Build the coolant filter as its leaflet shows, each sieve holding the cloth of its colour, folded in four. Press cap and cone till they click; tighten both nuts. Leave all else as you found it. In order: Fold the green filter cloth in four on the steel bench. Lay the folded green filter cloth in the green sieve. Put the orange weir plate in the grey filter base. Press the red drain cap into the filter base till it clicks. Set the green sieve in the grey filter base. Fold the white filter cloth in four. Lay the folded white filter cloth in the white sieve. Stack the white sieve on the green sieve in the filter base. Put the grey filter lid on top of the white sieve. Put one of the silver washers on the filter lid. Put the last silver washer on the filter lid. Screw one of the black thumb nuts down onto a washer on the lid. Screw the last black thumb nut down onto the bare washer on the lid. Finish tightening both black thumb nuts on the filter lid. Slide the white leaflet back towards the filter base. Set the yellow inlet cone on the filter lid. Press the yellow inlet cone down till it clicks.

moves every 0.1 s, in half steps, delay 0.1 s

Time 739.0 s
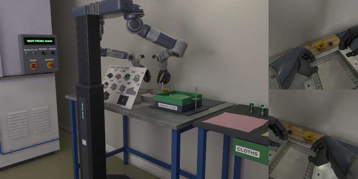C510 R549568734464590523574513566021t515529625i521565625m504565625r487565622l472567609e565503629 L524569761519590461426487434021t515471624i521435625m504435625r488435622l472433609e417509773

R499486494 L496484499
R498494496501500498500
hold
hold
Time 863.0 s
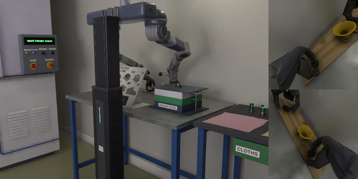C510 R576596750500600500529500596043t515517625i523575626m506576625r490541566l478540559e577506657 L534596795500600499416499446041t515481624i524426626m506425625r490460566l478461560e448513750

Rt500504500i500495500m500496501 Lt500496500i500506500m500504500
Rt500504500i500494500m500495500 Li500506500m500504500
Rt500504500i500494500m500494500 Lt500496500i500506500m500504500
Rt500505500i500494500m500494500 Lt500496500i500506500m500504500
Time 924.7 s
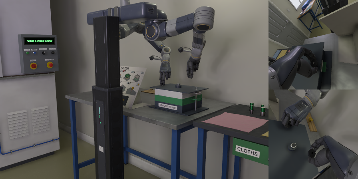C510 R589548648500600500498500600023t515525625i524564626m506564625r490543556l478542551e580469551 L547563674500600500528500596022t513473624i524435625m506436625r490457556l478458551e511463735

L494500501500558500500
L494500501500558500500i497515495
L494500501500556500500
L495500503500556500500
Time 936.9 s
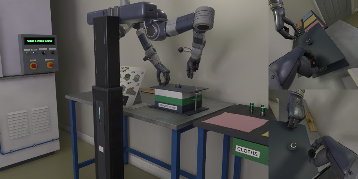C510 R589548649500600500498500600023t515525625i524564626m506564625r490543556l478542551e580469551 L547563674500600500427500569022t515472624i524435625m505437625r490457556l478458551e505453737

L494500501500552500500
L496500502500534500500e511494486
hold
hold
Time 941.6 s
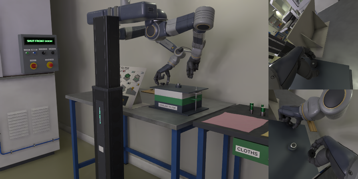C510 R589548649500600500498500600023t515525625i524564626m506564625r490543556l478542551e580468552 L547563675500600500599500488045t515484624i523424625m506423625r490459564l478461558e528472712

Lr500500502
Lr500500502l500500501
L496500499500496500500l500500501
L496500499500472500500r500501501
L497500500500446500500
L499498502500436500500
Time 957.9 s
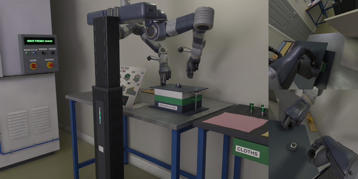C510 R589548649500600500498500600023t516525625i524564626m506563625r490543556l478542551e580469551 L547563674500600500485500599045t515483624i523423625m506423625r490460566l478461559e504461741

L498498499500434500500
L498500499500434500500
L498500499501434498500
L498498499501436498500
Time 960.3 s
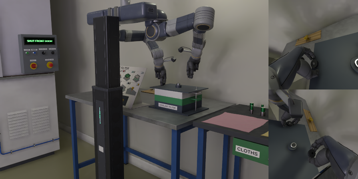C510 R589548648500600500498500600023t515525625i524564626m506564625r490543556l478542551e580469552 L547563674500600500471499404045t515483624i523423625m506423625r490460566l478461559e526482718

Lt500495500i500505500m500505500
hold
Lt500495500m500505500
Lt500496500i500504500m500505500
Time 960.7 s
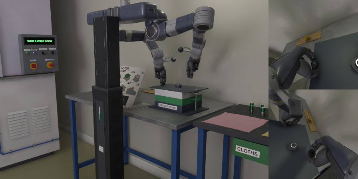C510 R589548649500600500498500600023t515525625i524564626m506564625r490543556l478542551e580469552 L547563675500600500471499404038t515480624i523427625m506427625r490460566l478461559e526482717

Lt500496500i500504500m500505500
Lt500496500i500504500m500505500
Lt500496500i500505500m500505500
Lt499500500i500504500m500505500
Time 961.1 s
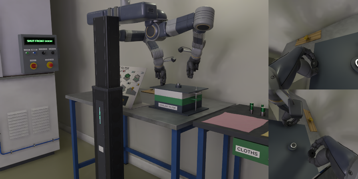C510 R589548649500600500498500600023t515525625i524564626m506564625r490543556l478542551e580469552 L547563674500600500471499404029t515476625i523431625m506433625r490460566l478461559e526482717

Lt500501500i500505500m501500500
Lt500492498i500502499m500503498
Lt502480495i499506498m500507497r500500498l500500498
Lt502472491i498510496m499511495r500500497l501500497
Lt502479494i499508498m500509497
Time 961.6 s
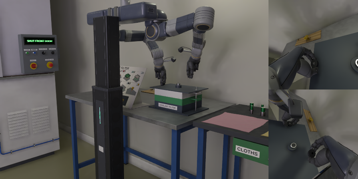C510 R589548649500600500498500600023t515525625i524564626m506564625r490543556l478542551e580469552 L547563674499600499471499404024t516474624i524434625m506435625r490460565l478461558e526482717

Lt501479494i499509498m500510497r500500497l501499497
Lt502479494r500500497
Li498510497m499511496l500500498
Lt502478493r500500497l500500498
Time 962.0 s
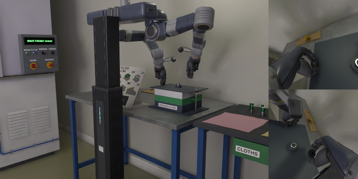C510 R589548649500600500498500600023t515525625i524564626m506564625r490543556l478542551e580469552 L547563674500600500471499404024t516473624i524435625m507435625r490460561l479460555e526482717

L497498500500508500500t502477493l500500498
L497500500500524500500t502476492i499510497r500499497l500499498e498482506
L497500500500526500500m500511495l500499498
Lt501475492i499511497
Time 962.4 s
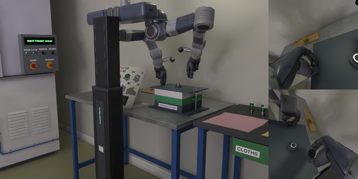C510 R589548649500600500498500600023t515525625i524564626m506564625r490543556l478542551e580469552 L547563674499600500460500408023t517473624i523435625m506436625r490459558l479460553e526481718

Lt500474491m500512495r499499499l500499499
Lt500472490i498513496
Lr500499499
L497498500500512500500r500499499
L497498500498532499500t499472490
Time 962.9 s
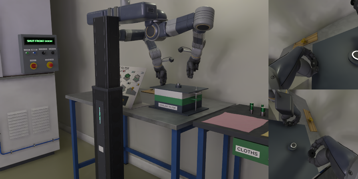C510 R589548649500600500498500600023t515525625i524564626m506564625r490543556l478542551e580469552 L547563674499600500457499410023t517473624i524435625m506436625r490458557l478458551e525480719

L497500500498544499500
L497498500501548498500e489472517
L497498500501548498500
L497500500500548500500
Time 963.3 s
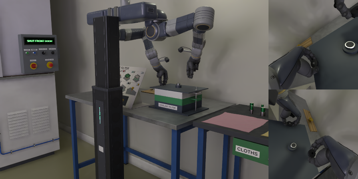C510 R589548649500600500498500600023t515525625i524564626m506564625r490543556l478542551e580469552 L547563674500600500430500429023t517473624i524435625m506436625r490458556l478458551e523475723

L497498500500548500500e480470525
L497498500498548499500
Rt503516496 L497500500498536499500
L497498500500516500500
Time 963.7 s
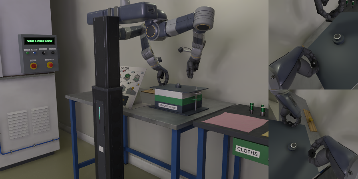C510 R589548649500600500498500600023t515525625i524564626m506564625r490543556l478542551e580469551 L547563674500600500409500458023t517473624i524435625m506436625r490458556l478458551e518469728

L497498500500504500500
hold
hold
L497498500500520500500t498472490e490484510
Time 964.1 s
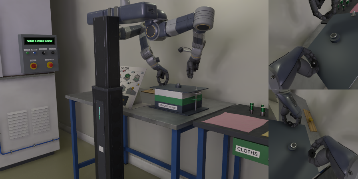C510 R589548649500600500498500600023t515525625i524564626m506564625r490543556l478542551e580469551 L547563674500600500408500461023t517473624i524435625m506436625r490458556l478458551e518469729

L497498500500540500500
L497500500500548500500e473468525
L496500502500548500500e464480536
L496498502498548499500e458492541
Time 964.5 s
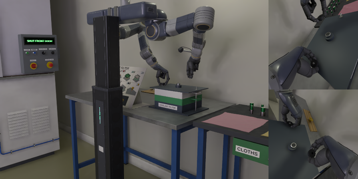C510 R589548649500600500498500600023t515525625i524564626m506564625r490543556l478542551e580469552 L547563674499600500401499489023t516473624i524435625m506435625r490458556l478458551e512464734

L497498500498548499500
L496498502500548500500
L496498502500546500500
L497498500500528500500e482492514
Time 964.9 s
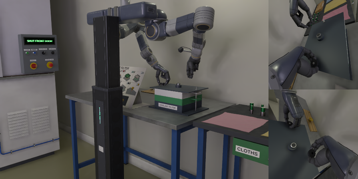C510 R589548649500600500498500600023t515525625i524564626m506564625r490543556l478542551e580469551 L547563674500600500403500525023t516472624i524435625m506435625r490458556l478458551e506460739

hold
hold
hold
L497498500498520499500
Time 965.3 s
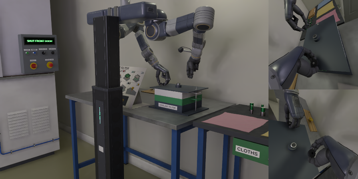C510 R589548649500600500498500600023t515525625i524564626m506564625r490543556l478542551e580469551 L547563674500600500405500533023t516472624i524435625m506435625r490458556l478458551e505461740

L497498500498542499500
L496498502500548500500
L497498500500548500500t498473490m500514494
L497498500500548500500
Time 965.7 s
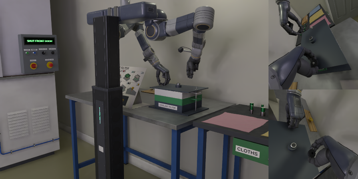C510 R589548649500600500498500600023t515525625i524564626m506564625r490543556l478542551e580469551 L547563674500600500416500554023t516472624i524434625m506435625r490458556l478458551e504456739

L497498500500548500500
L496498502500548500500
L496498502500546500500
L496498502500528500500
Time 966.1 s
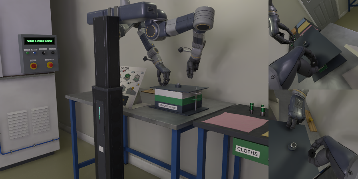C510 R589548649500600500498500600023t515525625i524564626m506564625r490543556l478542551e580469551 L547563674500600500441500581023t515472624i524434625m507435625r490458556l478458551e506451735

hold
hold
L497498500500520500500e504504498
L497498500500540500500
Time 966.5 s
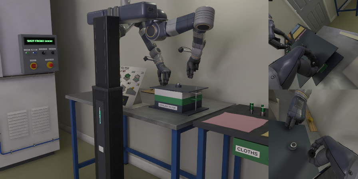C510 R589548648500600500498500600023t515525625i524564626m506564625r490543556l478542551e580469552 L547563674500600500452500588023t515472624i524434625m507434625r490458556l478458551e507450733

L497498500500546500500e508514499
L497498500500548500500e507526508
L497498500500548500500e507532511
L496498499500548500500e508536509
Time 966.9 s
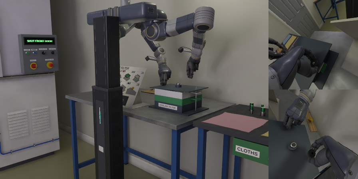C510 R589548649500600500498500600023t515525625i524564626m506564625r490543556l478542551e580469551 L547563674500600500483500599023t515472624i524435625m507434625r490458556l478458551e509453733

L496498499500548500500e509540507
L496498499500544500500e512542504
L494498501500528500500
hold
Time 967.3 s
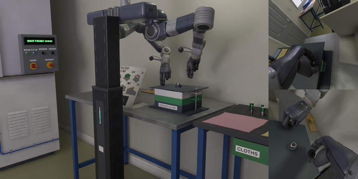C510 R589548649500600500498500600023t515525625i524564626m506564625r490543556l478542551e580469551 L547563674500600500518500598022t519472624i523434625m506436625r490458556l478458551e510461735

hold
Lt494469487i498517494m499515493
Lt496460481i498522492m499519491
Lt496459480i497522491m499520490
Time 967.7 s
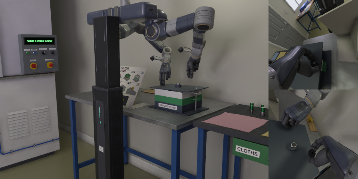C510 R589548648500600500498500600023t515525625i524564626m506564625r490543556l478542551e580469551 L547563674500600500522500598022t519472624i523434625m505436625r490458556l478458551e511462735

hold
Lm501521490
Rt501516496 Lt497460480i498523491
L498498499500504500500t497460480
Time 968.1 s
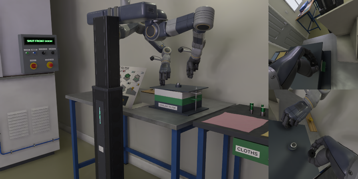C510 R589548649500600500498500600023t515525625i524564626m506564625r490543556l478542551e580469551 L547564675500600500522500598021t518471624i522434625m503436625r490458556l478458551e511462735

L497498500500514500500e504516501
L496498499500524500500e505526504
L494498501500528500500t494460479i498522491m501520490
L494498501500528500500
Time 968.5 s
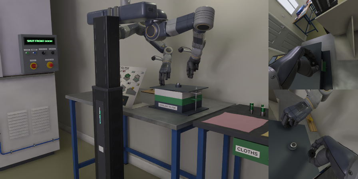C510 R589548649500600500498500600023t514525625i524564626m506564625r490543556l478542551e580469551 L547564674500600500533500595020t521471624i523434625m504437625r490458556l478458551e511465736

L494498501500518500500
Lt490461480
hold
hold
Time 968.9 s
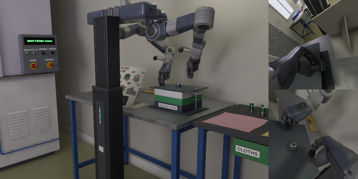C510 R589548649500600500498500600023t514525625i524564626m506564625r490543556l478542551e580468551 L547564675500600500541500591019t521470624i525434625m502438624r490458556l478458551e513466734

hold
Lt490461480i495520492m503521489
hold
L499496494m505522488
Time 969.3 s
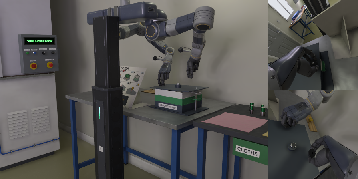C510 R589548649500600500498500600023t514525625i524564626m506564625r490543556l478542551e580469551 L546564675499600500542500591017t519470624i525437624m499437624r490458556l478458551e513466734

L502496494m506523487
hold
Rt503516496
Li496518493m501522490
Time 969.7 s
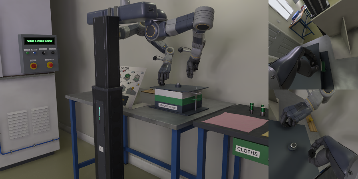C510 R589548649500600500498500600023t515525625i524564626m506564625r490543556l478542551e580469551 L546564675499600500541500591020t520471624i525437624m506435625r490458556l478458551e513466734

L500498497500508500500
L500498497500520500500
L501498496498528499500
L501498496498530499500
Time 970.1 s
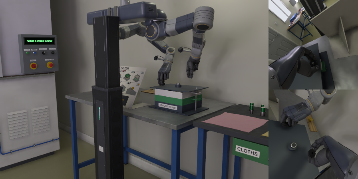C510 R589548649500600500498500600023t515525625i524564626m506564625r490543556l478542551e580469551 L546563675499600500549501587020t520471624i524437624m505435625r490458556l478458551e514467733

L500498497501526498500t490460479m500523488
L501498496501514498500
hold
Lt492462480i499512495m506526485
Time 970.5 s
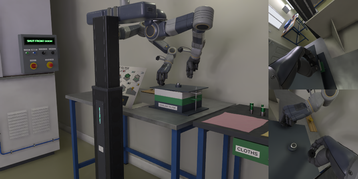C510 R588548649500600500498500600023t515525625i524564626m506564625r490543556l478542551e580469552 L545564676499600500560501580015t518469623i522442623m498435625r490458556l478458551e516468731

L513496490
L512496491500506497500
L510496490500516497500m502525487
L510496490500524497500
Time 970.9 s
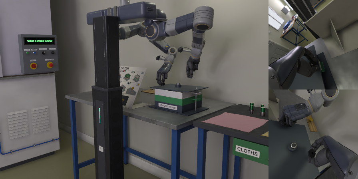C510 R589548649500600500498500600023t515525625i524564626m506564625r490543556l478542551e580469552 L545564675499600500563501578015t519469623i523442623m504435625r490458556l478458551e517468730

L510496490498528499500
L510496490498524499500
hold
Lt501461479i497515494m501524489
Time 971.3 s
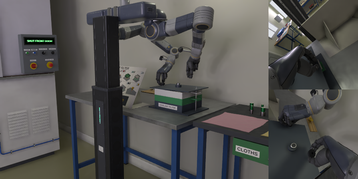C510 R589548649500600500498500600023t515525625i524564626m506564625r490543556l478542551e580469551 L545564676498600500575501566013t521466623i523443623m504435625r490458556l478458551e519469727

hold
hold
Lt497477487i499510496m495518491
Lt494498499i501497500m496505497r500502502l501501503
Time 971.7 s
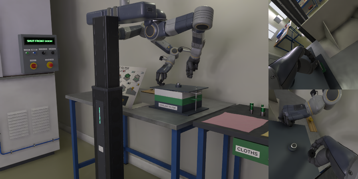C510 R588548649500600500498500600023t515525625i524564626m506564625r490543556l478542551e580469551 L545564675498600500576502565000t527451618i521445623m509440624r490458556l478458551e520470727

Lt490524506i503483503m498490501r500502507l501503505
Lt488536508i503479502m500482501r500502509l500502505
Lt487542508m500480501l500501503
Lt485545506m499489500r500499503l500500502
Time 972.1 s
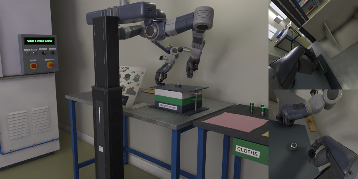C510 R589548649500600500498500600023t515525625i524564626m506564625r490543556l478542551e580469552 L544563674498600500576502565014t529456618i524427625m507428625r490460564l478461556e520469726

Lt480545503i500498500m499497500r500500502
Lt481547502r500500501l500500502
Lt475546500
Lt487514498l500500502
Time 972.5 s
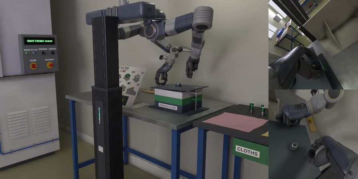C510 R588548649500600500498500600023t515525625i524564626m506564625r490543556l478542551e580469552 L546563674500600500575500566060t514497623i524422625m507422625r490460566l478461558e520469727

Lt502486502l501500501
Lt508481504
Lt508483502
Lt504491501
